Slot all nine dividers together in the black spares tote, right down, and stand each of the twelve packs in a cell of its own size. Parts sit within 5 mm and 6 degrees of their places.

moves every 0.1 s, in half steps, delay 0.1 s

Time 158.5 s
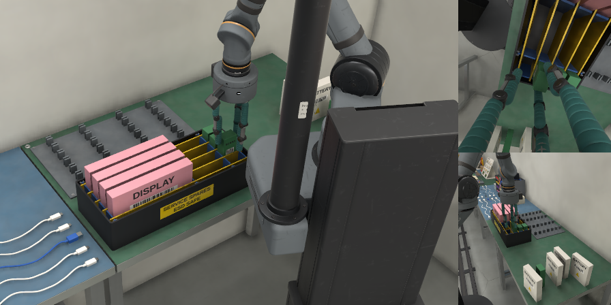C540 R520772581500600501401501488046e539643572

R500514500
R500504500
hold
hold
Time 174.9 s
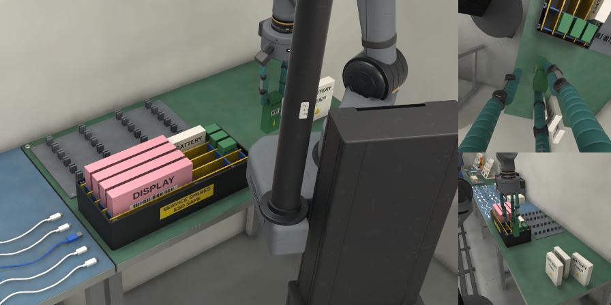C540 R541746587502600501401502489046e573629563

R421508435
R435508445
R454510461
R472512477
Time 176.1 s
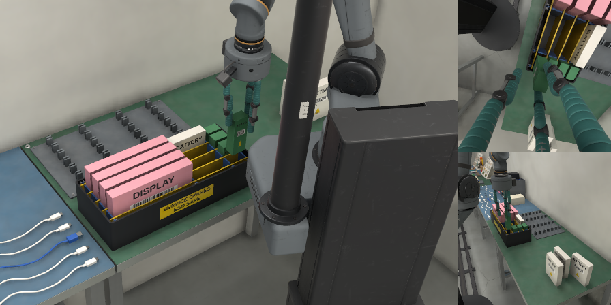C540 R524750574500600500401500489046e560630562

R502528500e488518508
R500530500e484514507
R500532500e478512508
R500546500e467522512
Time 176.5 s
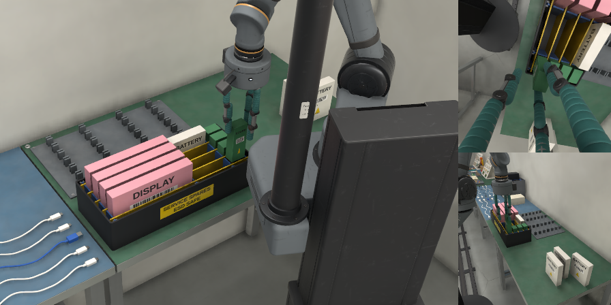C540 R525756574500600500401500490046e556634564

R500560500
R500566500
R500564500
R500550500
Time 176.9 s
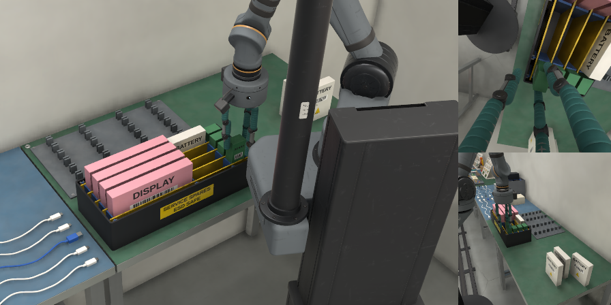C540 R525770574500600500401500490046e545641567

R500532500
hold
R500502500
R500500500e512504492
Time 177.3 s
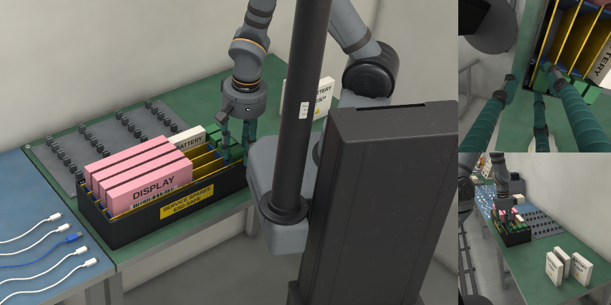C540 R525774574500600500401500490046e542644568

Re511506494
hold
hold
R500500500500500500510
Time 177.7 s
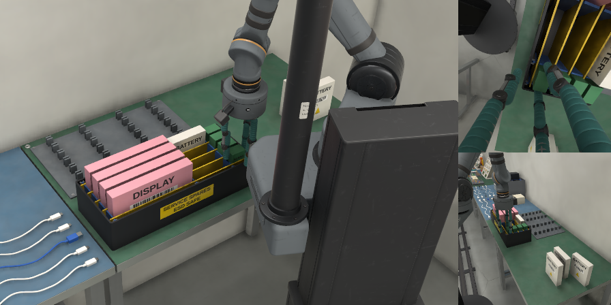C540 R525774574500600500401500490046e544645568

R500500500500500500509
hold
hold
hold
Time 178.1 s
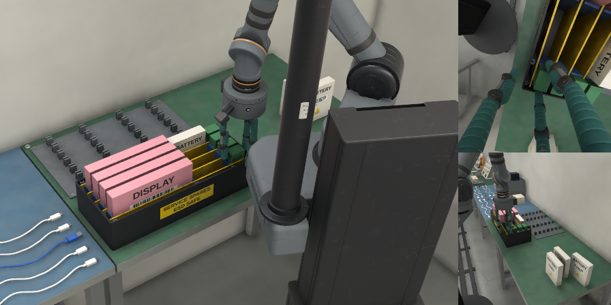C540 R525774574500600500401500490056e544645568

hold
R500478500
R503456507500502500500
R520450536500512498500
R540458570500522498496
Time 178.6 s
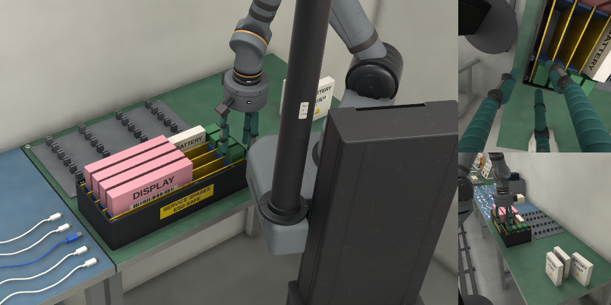C540 R526767577500600500400500493056e550640568

R554472595500532500500
R561484609500538500500
R563492611500542498500
R563496613500546498500
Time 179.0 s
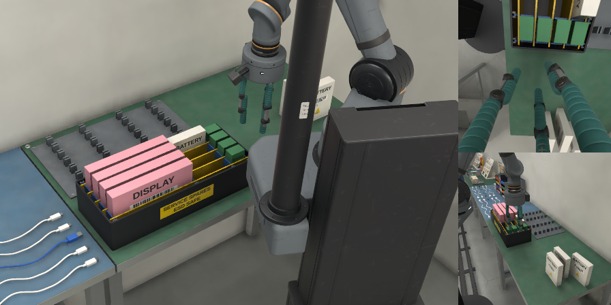C540 R538763599500600499402500520052e562639578

R563498613502548498500
R564500614502548498500
R564502614502548498500
R563502613502548498500
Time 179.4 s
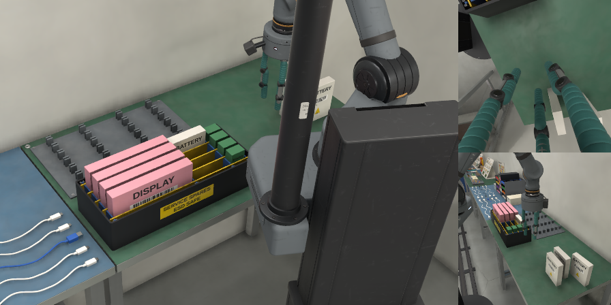C540 R552762623500600499415500553052e571644590

R563502613502544498500
R561504611502540498500
R554508595502532498500
R544510579502524498500
